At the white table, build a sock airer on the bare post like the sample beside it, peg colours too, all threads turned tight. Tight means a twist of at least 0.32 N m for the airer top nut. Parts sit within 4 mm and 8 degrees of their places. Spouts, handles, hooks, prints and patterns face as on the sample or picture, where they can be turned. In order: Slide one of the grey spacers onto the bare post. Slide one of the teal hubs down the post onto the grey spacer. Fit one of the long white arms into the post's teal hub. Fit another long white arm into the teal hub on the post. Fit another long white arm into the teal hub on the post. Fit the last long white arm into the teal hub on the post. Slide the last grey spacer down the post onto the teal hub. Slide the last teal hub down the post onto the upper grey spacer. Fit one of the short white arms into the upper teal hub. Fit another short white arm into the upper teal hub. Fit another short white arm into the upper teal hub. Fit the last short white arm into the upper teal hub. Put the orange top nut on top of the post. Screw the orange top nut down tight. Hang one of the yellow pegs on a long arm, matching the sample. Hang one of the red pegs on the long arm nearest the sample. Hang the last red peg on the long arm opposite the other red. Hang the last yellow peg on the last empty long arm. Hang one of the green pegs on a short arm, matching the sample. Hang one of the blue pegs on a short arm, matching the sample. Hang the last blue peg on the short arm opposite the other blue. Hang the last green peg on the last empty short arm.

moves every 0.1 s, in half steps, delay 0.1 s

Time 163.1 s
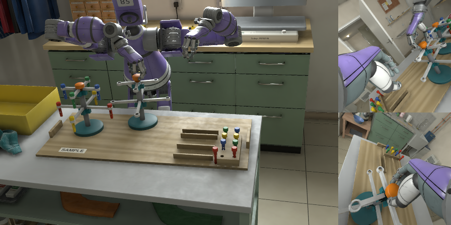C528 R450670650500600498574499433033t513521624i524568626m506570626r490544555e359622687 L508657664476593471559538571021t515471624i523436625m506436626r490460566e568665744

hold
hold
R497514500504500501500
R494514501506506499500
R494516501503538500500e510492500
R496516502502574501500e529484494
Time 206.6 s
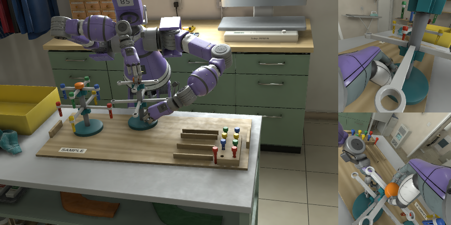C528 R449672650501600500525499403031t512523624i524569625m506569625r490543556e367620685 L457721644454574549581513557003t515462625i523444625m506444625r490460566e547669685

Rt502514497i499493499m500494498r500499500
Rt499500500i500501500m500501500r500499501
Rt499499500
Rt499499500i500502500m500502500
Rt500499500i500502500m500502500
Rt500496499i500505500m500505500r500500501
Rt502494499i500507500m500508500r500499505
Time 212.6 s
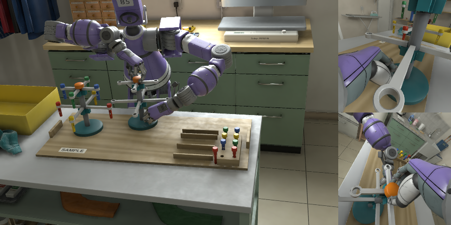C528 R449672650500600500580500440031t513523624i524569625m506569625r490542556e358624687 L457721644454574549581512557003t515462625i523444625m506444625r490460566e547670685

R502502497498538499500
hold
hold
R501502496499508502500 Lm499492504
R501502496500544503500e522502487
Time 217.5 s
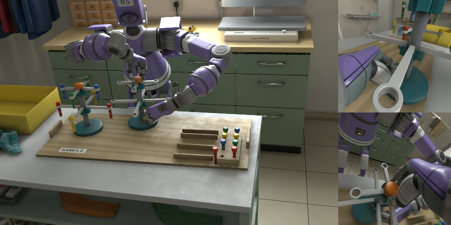C528 R449673649499600500569500572033t513523624i524572625m506570625r490540565e383644671 L457721644454574549581512557004t515462625i523444625m506443625r490460566e547670685

R500500500501600498500t505532489i498481495r500500497e409482532
R500500500500598497500t505528491i498484496m500487496r500500497
R502500501500594497500t505523494i498487497m500490497e435456541
R503500500500564497500t505516496i498491498m500494498r500500497
Rt505512498i499493499m500496499
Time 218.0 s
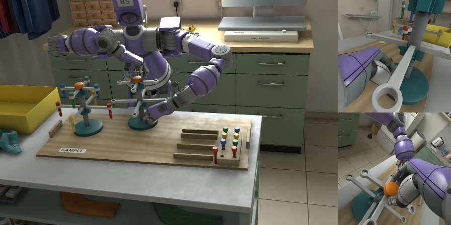C528 R449672649500600500600500496032t512523624i524571625m506569625r490540560e361638679 L457721644454574549581512557004t515462625i523444625m506444625r490460566e547670685

Rt505509498i499495499m500497499r500501497 Lm500493505
Rt505507499i499496499m500499499
Rt503505500i499498500m500499500r500501499
Rt501502500i500499500m500499500r500500501
R502498501t499500500i501500500m500501500r500499501
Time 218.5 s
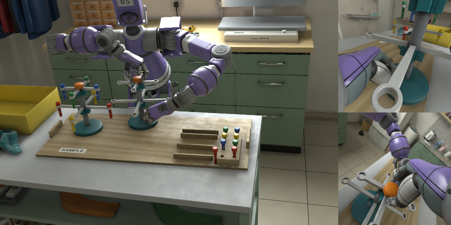C528 R449672649500600500600500491034t514520624i523571626m506569625r490541557e359636680 L457721644454574549581512557003t515462625i523444625m507444626r490460566e547670685

Rt499500500i500501500r500499501
R501500498t502507499i500496499m500498500r500499508 Lm499492504
Rt504525494i498488497m500490497r500500506
R501504498t506540485i498480494m499482493r500501502
Rt507546481i497478493m499480491r500500497
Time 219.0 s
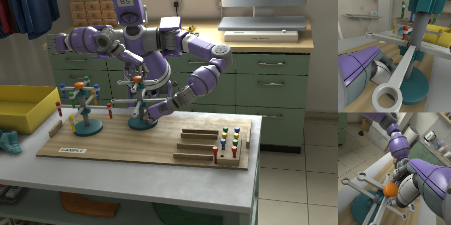C528 R449672649501600500600499491032t513521624i524569625m506568625r490540564e359636680 L457721644454574549581512557004t515462625i523444625m506444625r490460566e547670685

R501502498502502501500r500500497
Rr500500497
R501502498500504500500i498478492r500500497
R501502498500536500500i498478493r500501497 Lm499492504
R501502498500574500500e488440533
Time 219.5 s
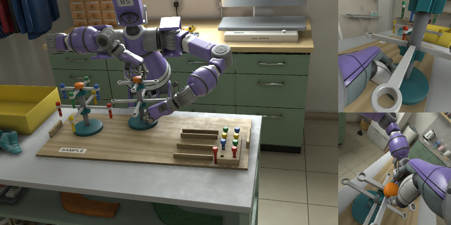C528 R449672649500600500599500487031t512522624i524569625m506567624r490540559e359636681 L457721644454574549581512557004t515462625i523444625m506444625r490460566e547670685

R501502498500596500500
R501502498500600500500r500501498
R502502497500580500500
R502502497498542499500
Rt512544481r499501499
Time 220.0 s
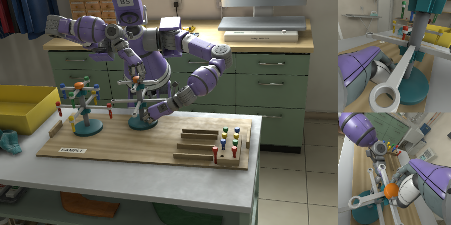C528 R449672649500600500564500423030t509522624i525567625m506567624r490542556e361619689 L457721644454574549581512557004t515462625i523444625m506443625r490460566e547670685

R502502497500502500500
R502502497 Lm499492505
R502502497502524501500t513545481e510506490
R501504498502564501500e532512474
R504502498500578500500e543512469
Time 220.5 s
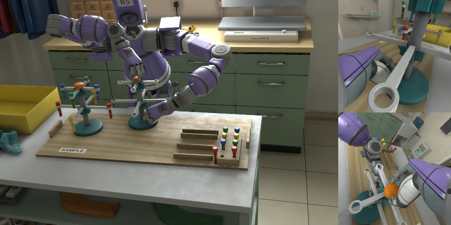C528 R449672649500600500553500415030t510522624i525568625m506567624r489543555e362618689 L457721644454574549581512557003t515462625i523444625m506444625r490460566e547670685

R504502498498548499500
hold
R502502497500502500500t514545480m499480491
Lm500491505
Rt508527493i497488497m499489496
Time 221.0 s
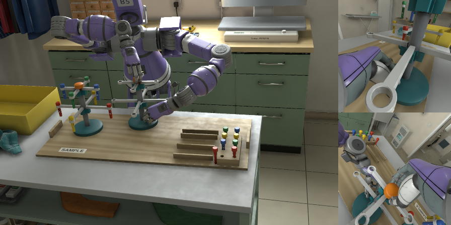C528 R449672649500600500526499403030t510522624i525568625m506567624r489543555e367619685 L457721644454574549581512557003t515462625i523444625m506444625r490460566e547670685

Rt500503500i500499500m500499500
Rt499499500i500501500m500501500 Lm500490505
Rt500499500i501501500m500502500
Rt501499500i500502500m500502500
Rt501499500i500503500m500503500
Rt503494499i500508500m500508500r500499503
